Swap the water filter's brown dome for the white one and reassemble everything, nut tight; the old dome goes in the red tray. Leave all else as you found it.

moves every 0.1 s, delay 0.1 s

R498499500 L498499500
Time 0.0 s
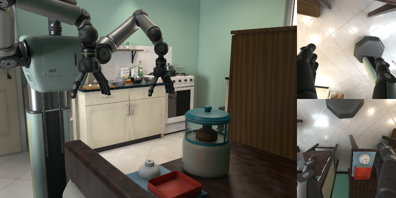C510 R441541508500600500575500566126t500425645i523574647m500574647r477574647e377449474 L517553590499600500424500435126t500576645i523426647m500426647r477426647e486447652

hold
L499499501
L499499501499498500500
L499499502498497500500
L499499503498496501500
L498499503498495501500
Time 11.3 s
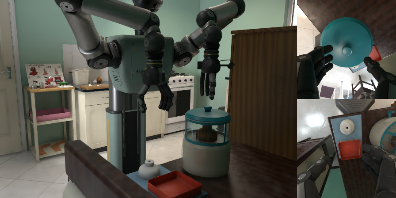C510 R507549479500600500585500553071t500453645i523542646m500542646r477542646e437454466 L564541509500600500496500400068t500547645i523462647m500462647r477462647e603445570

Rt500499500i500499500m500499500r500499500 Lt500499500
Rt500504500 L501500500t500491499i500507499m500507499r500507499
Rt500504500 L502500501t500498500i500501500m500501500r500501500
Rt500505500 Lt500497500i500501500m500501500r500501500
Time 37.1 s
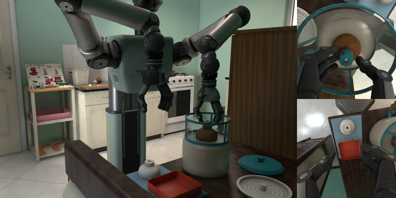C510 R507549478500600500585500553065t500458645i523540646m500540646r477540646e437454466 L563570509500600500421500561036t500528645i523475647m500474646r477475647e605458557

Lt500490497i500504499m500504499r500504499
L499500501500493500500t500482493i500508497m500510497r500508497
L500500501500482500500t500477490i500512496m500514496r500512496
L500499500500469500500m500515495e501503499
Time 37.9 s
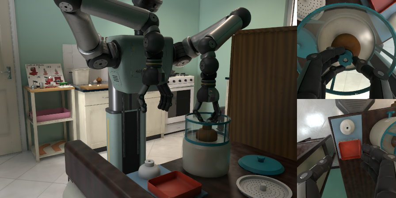C510 R507549478500600500585500553065t500458645i523540646m500540646r477540646e437454466 L562570509500600500400500500025t500520644i523487644m500477647r477492642e607460557

L503499501500445500500t500477490
L503499502500445500500
L503499503500444500500
L503499503500445500500e504507501
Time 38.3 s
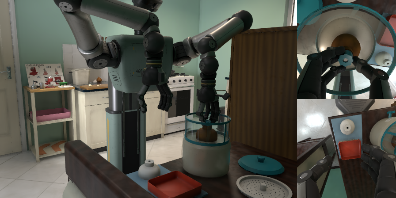C510 R507549478500600500585500553065t500458645i523540646m500540646r477540646e437453466 L562570508500600500432500427025t500520644i523488644m500477647r477493642e609464557

L503499504500446500500
L503499504500445500500
L502499505500445500500e504507500
L502499505500445500500e503505500
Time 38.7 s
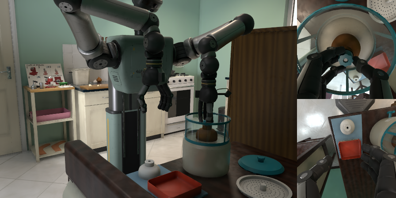C510 R507549478500600500585500553065t500458645i523540646m500540646r477540646e437454466 L563570508500600500507500400025t500520644i523488644m500477647r477493642e610467557

L502499505500445500500e504506501
L501499506500445500500e503508500
L500500506500445500500e503509499
L500500506500446500500e503506500
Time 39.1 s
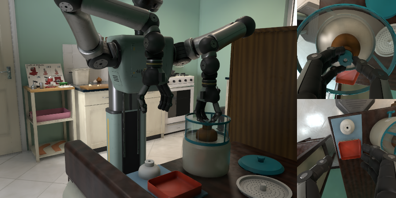C510 R507550478500600500585500553065t500458645i523540646m500540646r477540646e437454466 L563570508500600500578500438025t500520644i523488644m500477647r477493642e612469557

L499499506500446500500e498496500
L499499505500446500500t500478490i500503499e497496499
L498499505500445500500e500502499
L498500505500445501500t500479491e501507498
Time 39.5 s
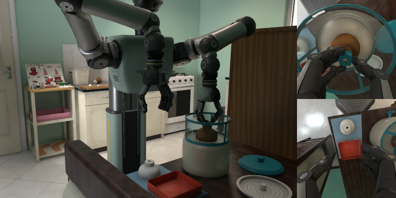C510 R507549478500600500585500553065t500458645i523540646m500540646r477540646e437454466 L564570508500600499599500515025t500520644i523488644m500477647r477493642e612469557

L497500504500446501500e500502498
L497499503500446500500t500480492i500502500r500499501e497496498
L497499502500445500500t500481492e497498497
L497500502500457500500t500482492
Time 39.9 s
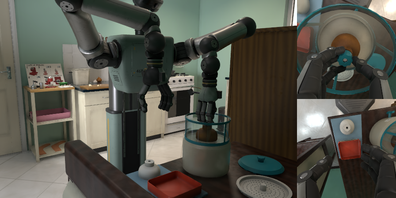C510 R507549479500600500585500553065t500458645i523540646m500540646r477540646e437454466 L564570509500600499556500583025t500519644i523488644m500476647r477493642e612470557

L498500501500480500500t500483493
Li500502499m500520493r500499500
L498500501501499500500t500484493
Lt500484494m500519494
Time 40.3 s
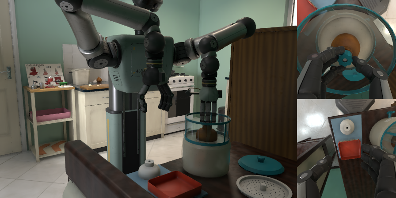C510 R507549479500600500585500553065t500458645i523540646m500540646r477540646e437453466 L564570509501600499521500598025t500519644i523488644m500476647r477492643e612470557

hold
Lt500492497i500501500m500510497
L498500501500501500500t500499500i500500501m500500501
Lt500501500i500499500m500499500
L498500501500501500500i500499500r500499500
